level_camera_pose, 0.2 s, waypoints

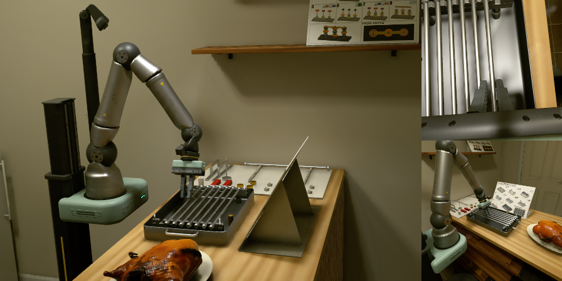R -112 607 1774, -12 91 -41, -96 0 29, 14. Base. Camera 690, -1 23 97, 100 4 0
R472652693488591459404500529014 B500500500

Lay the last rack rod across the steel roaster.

R483642707497590457401502512017
